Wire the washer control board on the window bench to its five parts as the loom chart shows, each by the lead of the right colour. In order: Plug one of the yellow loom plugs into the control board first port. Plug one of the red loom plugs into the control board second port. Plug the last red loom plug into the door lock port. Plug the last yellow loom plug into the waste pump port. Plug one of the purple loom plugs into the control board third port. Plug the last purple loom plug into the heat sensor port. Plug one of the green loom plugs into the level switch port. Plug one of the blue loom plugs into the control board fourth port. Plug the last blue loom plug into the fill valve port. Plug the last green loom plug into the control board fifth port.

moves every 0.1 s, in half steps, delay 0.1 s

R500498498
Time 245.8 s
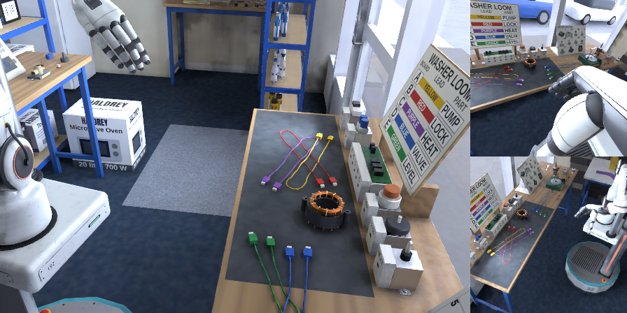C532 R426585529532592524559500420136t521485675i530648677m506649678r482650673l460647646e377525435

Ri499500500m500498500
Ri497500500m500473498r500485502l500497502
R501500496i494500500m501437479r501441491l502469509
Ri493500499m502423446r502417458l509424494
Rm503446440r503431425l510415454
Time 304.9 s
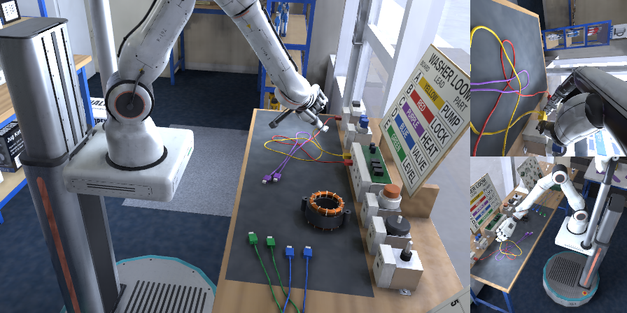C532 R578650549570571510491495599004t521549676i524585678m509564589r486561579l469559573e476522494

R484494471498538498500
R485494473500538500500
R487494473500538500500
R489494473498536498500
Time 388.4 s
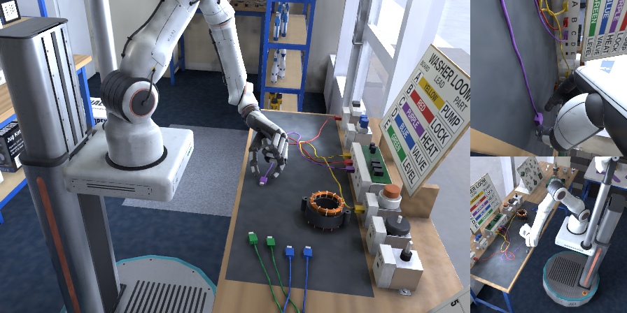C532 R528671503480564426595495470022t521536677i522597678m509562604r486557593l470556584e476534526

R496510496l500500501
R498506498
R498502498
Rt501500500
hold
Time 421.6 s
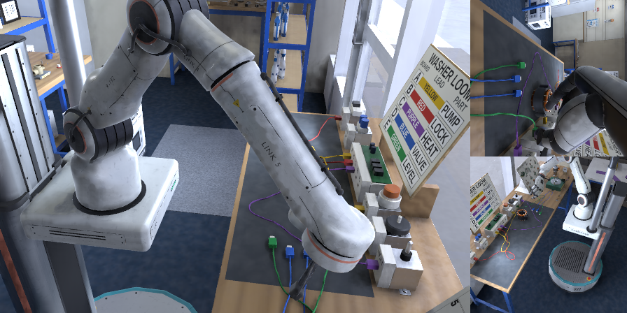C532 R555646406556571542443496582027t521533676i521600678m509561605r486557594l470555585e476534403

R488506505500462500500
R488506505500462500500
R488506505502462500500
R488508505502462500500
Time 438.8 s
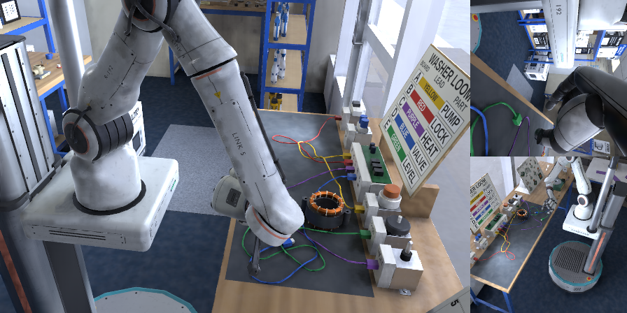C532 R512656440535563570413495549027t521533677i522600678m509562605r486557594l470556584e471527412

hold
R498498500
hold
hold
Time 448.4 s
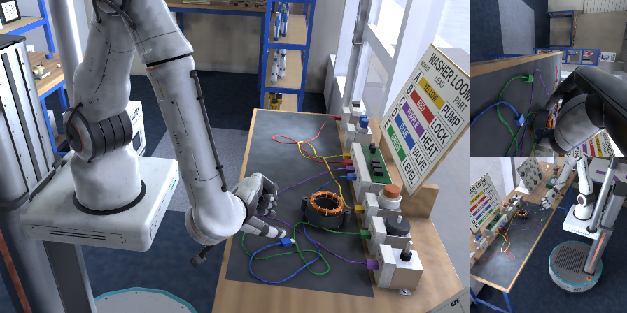C532 R528656429574563525472495596027t522533677i521600678m508561605r486557594l470556585e458520412

R495540516502504500500t500505499i500496499m500500498r500500498l501500499
R495550518500504500500t500502500i500499500m500501500r500501500l501500500
R497548516t500502500i500499500
R499540510t500504500i500496500m500500499r500500498l500500498
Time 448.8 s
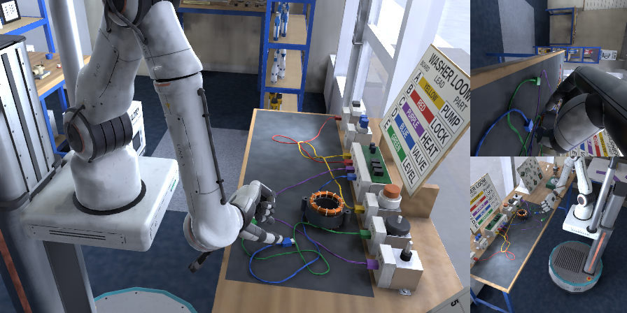C532 R527666432574563523474495596024t522535676i522599678m509562605r486557594l470556584e466526407

R500532506t500499500i500501500m500500501r500499500l500499500
R502522502t500503500i500497500m501500500r500500499l500500499
R504516500t499498500i499500500m500500502r500500502l500500501
R506508494
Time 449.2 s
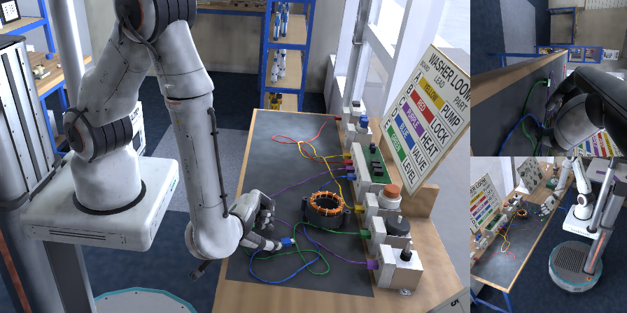C532 R528671433574563523474495596021t522537676i522597678m509562605r486557593l470555584e470530404

R509502490t500498500r500500501
R512500493
R516500495
R516498499
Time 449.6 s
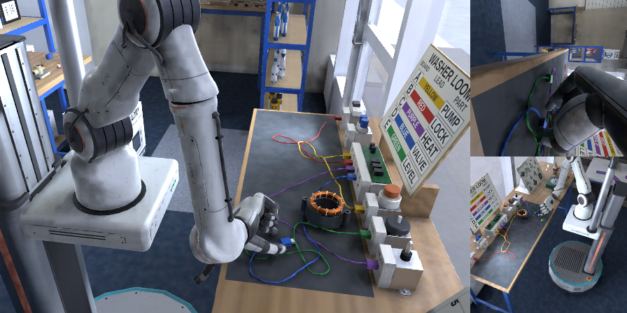C532 R531672431574563523474495596022t521536676i521597678m509561606r486557594l470555584e472531404

R512500501
R508502502
R504502500
hold
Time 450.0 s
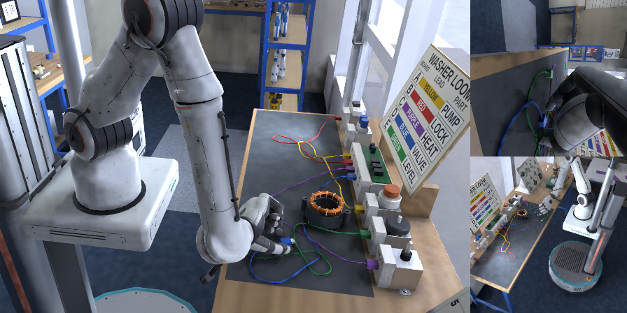C532 R533672431574563523474495596022t520536676i521597678m509561606r486557594l470555584e473531404

R502500500
Rt501499501
Rt501498501
Rt501501500i500498500
Rt501505500i500496500
R500500498
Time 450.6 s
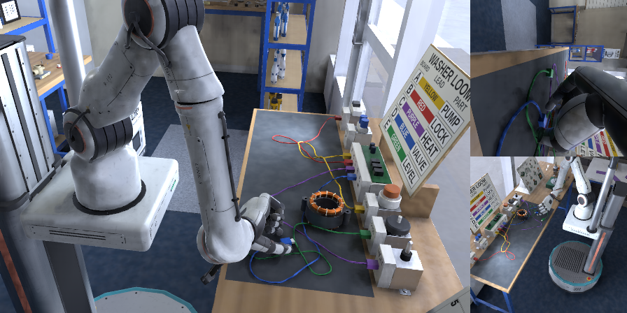C532 R533672431574563523474495596022t520536677i521597678m509561605r486557594l470555584e473531404

R500500496t501505500i500496500
Rt501505500i500496500
Rt501505500i500496500
R498500500i500496500
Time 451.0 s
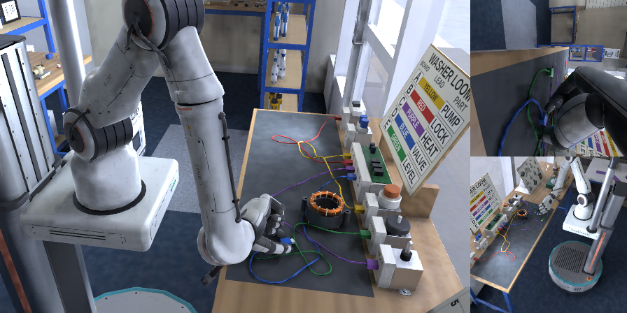C532 R534672431574563523474495596013t520542677i522592678m509561606r486557594l470555584e473531404

Rt501505500i500496500
Rt501505500i500495500
Rt501505500i500495500
Rt501505500i500495500
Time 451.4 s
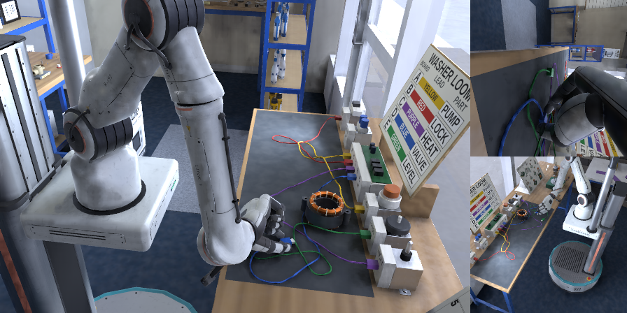C532 R533672431574563523474495596006t520547677i522587678m509562606r486557594l470555584e473531404

Rt502505499i501496499
Rt502514495i502487495m500500496r500501497l501501497
R498496500m500499495r500500496l501501496
R494484500t502512496i501489496m500500495r500500496
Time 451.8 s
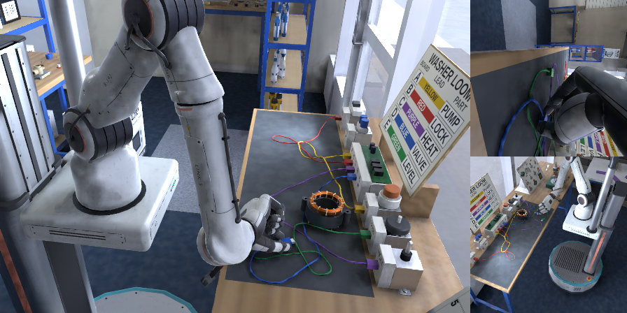C532 R533672431574563523474495596003t520549676i522585678m509562604r486557592l470556583e473531404

R488468503m500500495r500500496l501501496
R485452513i502490497m500500495r500500496
R486442529m500500496r500500496l500501497
R499444558m500500496r500501496l500500497
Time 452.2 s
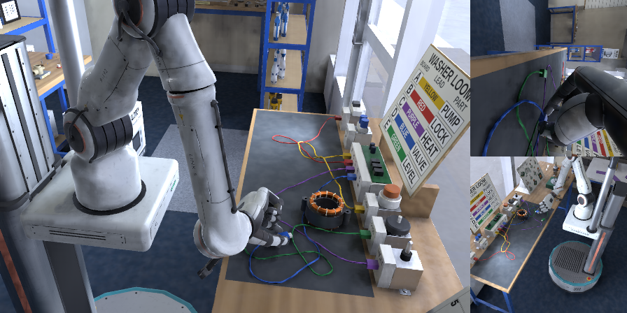C532 R531664432574563523474495597003t521549676i523585677m509562597r486557587l470557578e465524411

R511454583t502513496i502488496m500500496r500501496l500501497
R520468597t502516495i502485495m500500496r499501496l500501497
R526478604t502519494i502483494m500500496r499501497l500501497
R526486606t503521493i503480493m500501497r499502498l500501498
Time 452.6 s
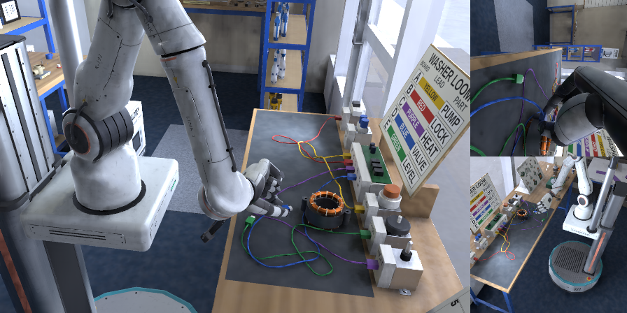C532 R534656451574564522475495597003t521549676i523585677m509562592r486558582l470558574e460518425

R526490606t503524492i503478492m500501497r500502498
R526494606504502496500t503526491i504475491m500502498
R526494608504506496500r500502499
R526494608502510496500
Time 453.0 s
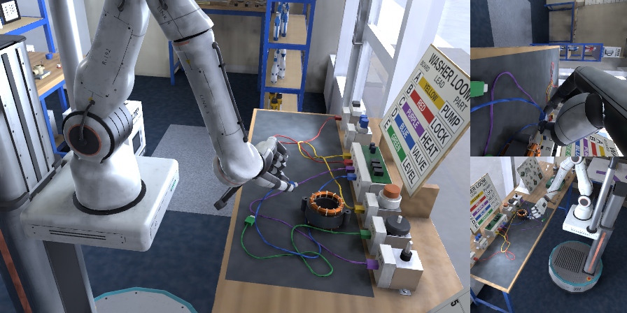C532 R541654474574564521477495597003t520550676i522585678m509564589r486560580l469559573e461517436

R528492608502514498500
R528494606502518498500
R532494606504520496500
R534492604504518496500
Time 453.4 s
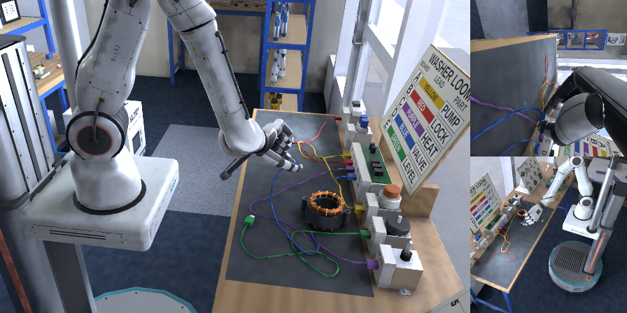C532 R548653497576564510490496599003t520550676i523584678m509564589r486561580l469559573e461518448

R538490604502518498500
R542490603502518498500
R544490599502518498500
R545490589502514498500
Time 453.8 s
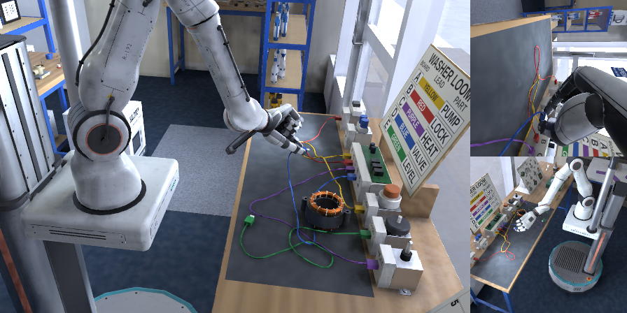C532 R557652519578563499505495600003t520550676i523584678m509564589r486561580l469559573e463521461

R544490579502510498500
R538492562502506498500
R535494552500504498500
R528496538
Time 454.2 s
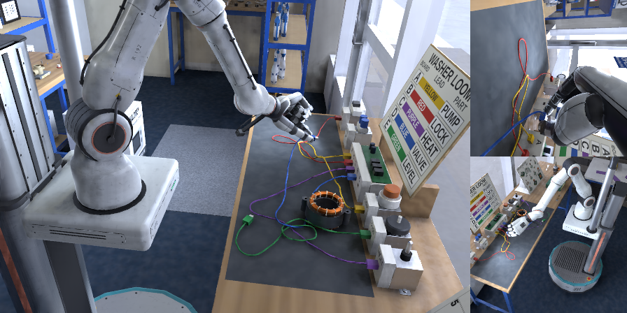C532 R566650535577563493513495599003t520550676i523584678m509564589r486561580l469559573e466525469

R519498523
R509498511
hold
Rt504519494i503482494r499501499l500500499
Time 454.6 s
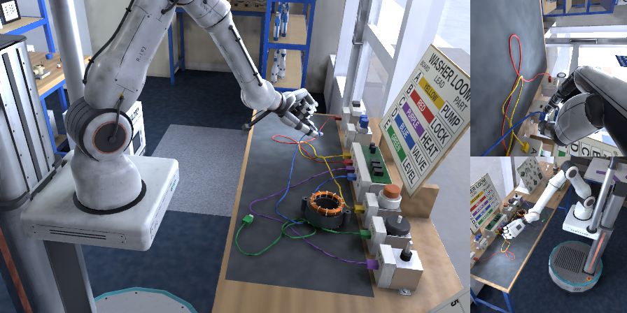C532 R570650540578563493513495599003t520550676i523584678m509564589r486561580l469559573e468527471

Rt503512497i501489497m500500499
Rt503511497i501490497
hold
Rm500500501
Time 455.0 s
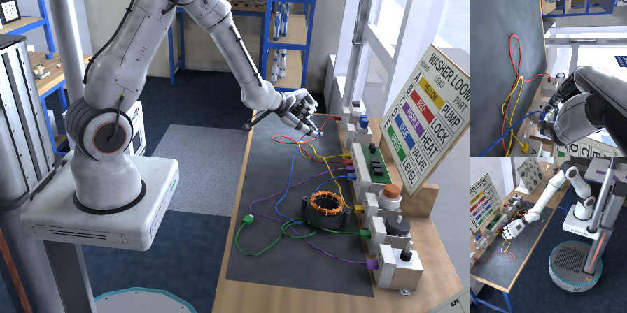C532 R570650540578563493513495599004t521549676i522585678m509564588r485562579l469559572e468527471

R498496496
hold
hold
hold
